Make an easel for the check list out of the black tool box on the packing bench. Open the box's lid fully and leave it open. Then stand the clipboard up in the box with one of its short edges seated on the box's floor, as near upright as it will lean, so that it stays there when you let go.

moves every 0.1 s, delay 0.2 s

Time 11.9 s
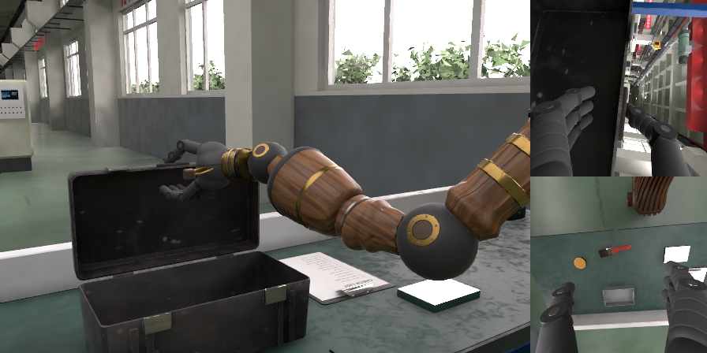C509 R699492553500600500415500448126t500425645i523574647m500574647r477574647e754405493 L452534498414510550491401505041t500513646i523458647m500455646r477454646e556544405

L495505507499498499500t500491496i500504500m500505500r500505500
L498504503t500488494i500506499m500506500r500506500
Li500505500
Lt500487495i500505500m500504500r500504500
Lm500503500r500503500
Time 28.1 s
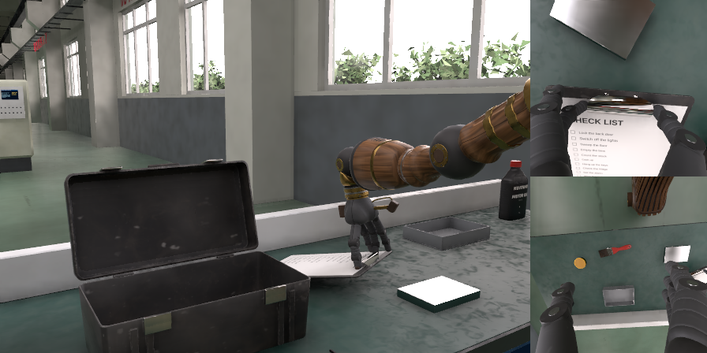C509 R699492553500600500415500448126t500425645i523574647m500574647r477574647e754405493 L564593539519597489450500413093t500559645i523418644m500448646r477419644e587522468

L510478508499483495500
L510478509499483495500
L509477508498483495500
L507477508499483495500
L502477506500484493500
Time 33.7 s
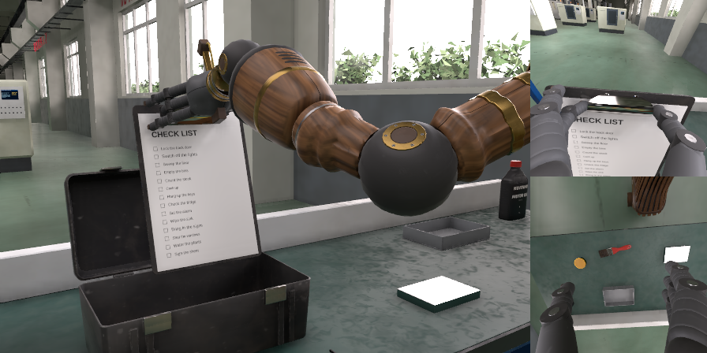C509 R699492553500600500415500448126t500425645i523574647m500574647r477574647e754405493 L461508488452530582586500550093t500559645i523418644m500449646r477419644e539518375

L484527495510500506500
L490527498509500506500
L495526501508499505500
L498523502507499504500
L499519501506500504500
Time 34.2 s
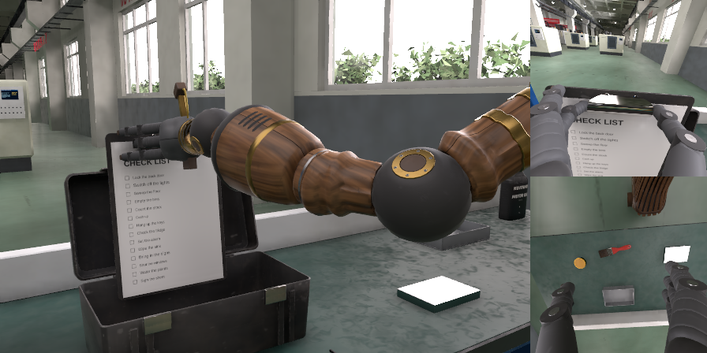C509 R699492553500600500415500448126t500425645i523574647m500574647r477574647e754405493 L453523486449510586586500551093t500559645i523418644m500449646r477419644e543526376

L499516500505500503500
L500514501505499503500
L501513501504500503500
L500514501504500503500
L500513502504500502500
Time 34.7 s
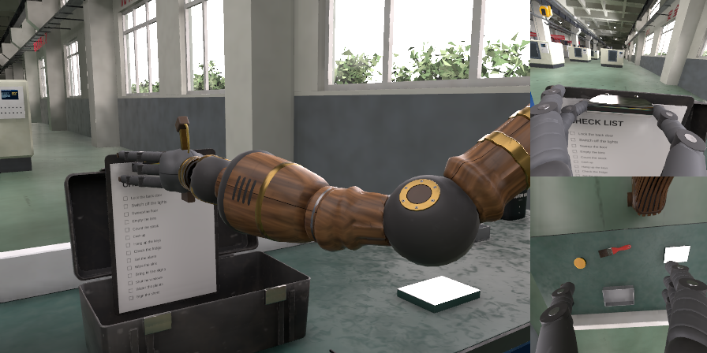C509 R698492552500600500415500448126t500425645i523574647m500574647r477574647e754405493 L452533486449499586586500551093t500559645i523418644m500448646r477419644e547533380

L500512502503500501500
L500510501
L500509500501500501500
L500509500
L501509501
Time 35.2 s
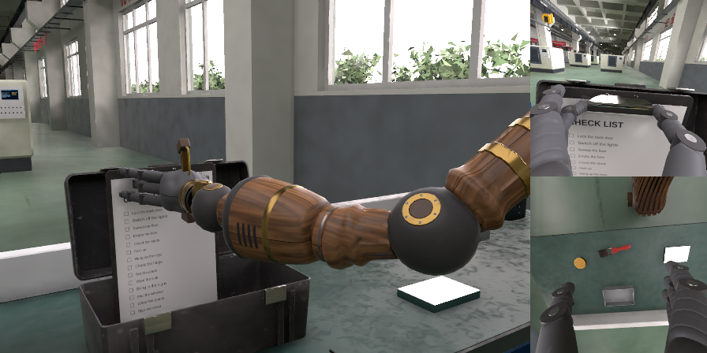C509 R698492553500600500415500448126t500425645i523574647m500574647r477574647e754405493 L451540487449494586586500551093t500559645i523418644m500448646r477419644e549537385

hold
L500502500
hold
hold
L499501502t500471499i500501500m500543492
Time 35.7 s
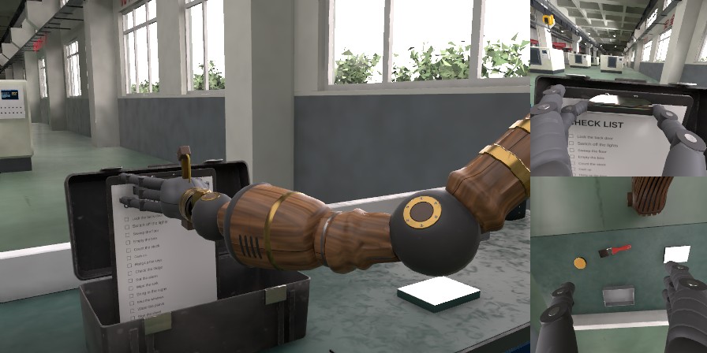C509 R699492552500600500415500448126t500425645i523574647m500574647r477574647e754405493 L452542487449493586586500551093t500559645i523418644m500448646r477419644e550538386

L498501503t500490501m500515500
Lt500501500i500499500m500499500
Lt500502500i500499500m500498500
Lt500503500m500497500
L500500499499500500500t500504500m500497500
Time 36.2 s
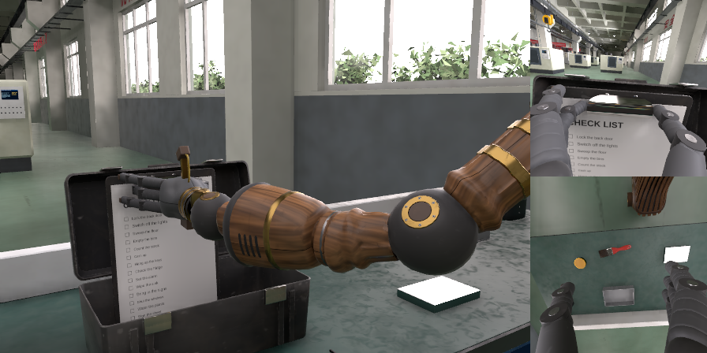C509 R699492552500600500415500448126t500425645i523574647m500574647r477574647e754405493 L451542488449494586586500551098t500561645i523418644m500446646r477419644e550538387

L504499493498501499500t500513500i500490494m500485500r500490494
L509498484498503499500i500488493m500485500r500484490
L513496476496505498500t500507500i500489493r500484489
L515495471493506497500t500499500i500493494m500497500
L517496468491508496500t500498500r500496496
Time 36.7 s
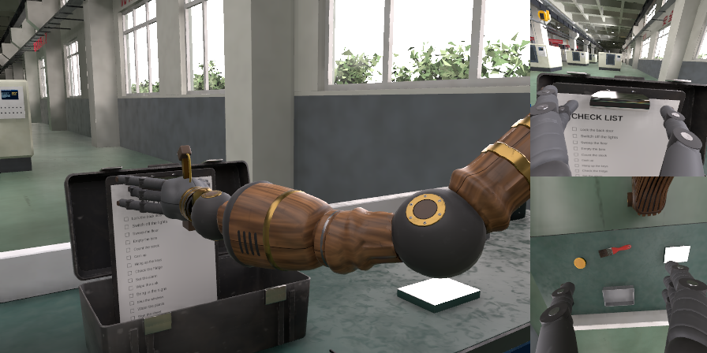C509 R698492553500600500415500448126t500425645i523574647m500574647r477574647e754405493 L454541482452498588588500548126t500574645i523407637m500430646r477405635e549535377

L517497469491509495500i500496496r500493494
L511497481494506497500i500495496r500494494
L504499494498503499500r500493494
L501500500r500497497
R500500500
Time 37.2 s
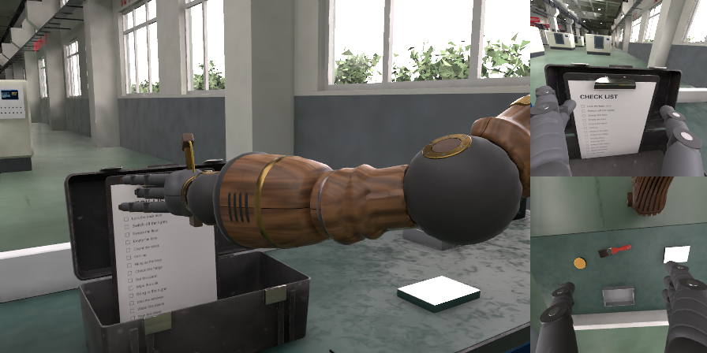C509 R699492552500600500415500448126t500425645i523574647m500574647r477574647e754405493 L461540470462512592593500538124t500572645i523405636m500430646r477399630e546519359

L500499500i500496497
L500499499
R500500500 Li500496497
Li500496496
L500500500i500496497
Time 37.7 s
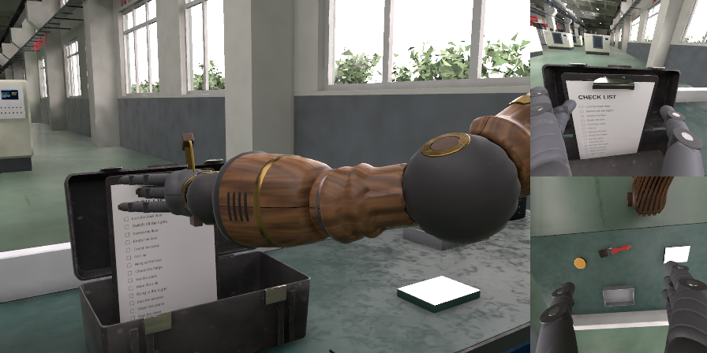C509 R699492552500600500415500448126t500425645i523574647m500574647r477574647e754404493 L461540470463512592593500538124t500572645i523401632m500430646r477397629e546519359

Li500496496
hold
R500499499 L501499501i500498498
hold
L500500500
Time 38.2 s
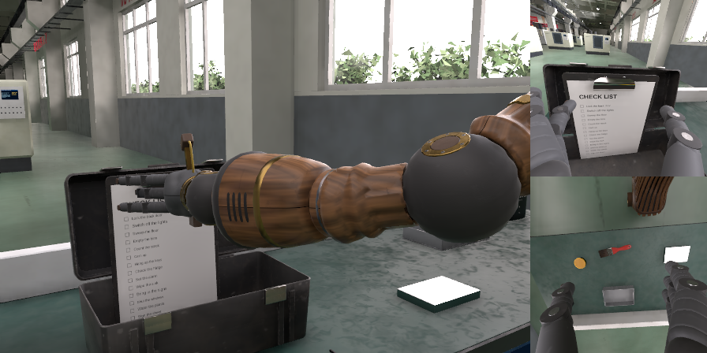C509 R699492552500600500415500448126t500425645i523574647m500574647r477574647e754405493 L461540470463512592593500538124t500572645i523397629m500430646r477397629e546520359

L500500500
hold
hold
hold
hold
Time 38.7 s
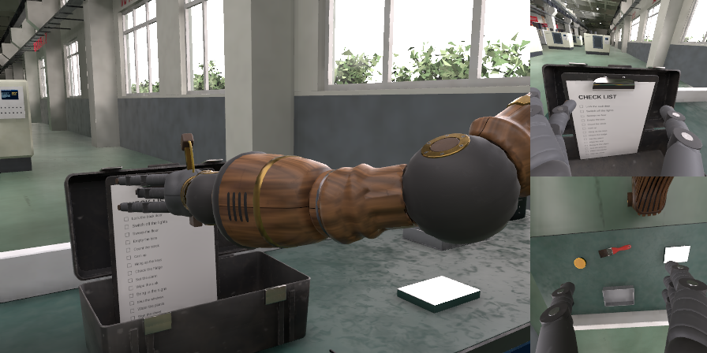C509 R699492552500600500415500448126t500425645i523574647m500574647r477574647e754405493 L461540470463512592593500538124t500572645i523397628m500430646r477397629e546520359

done
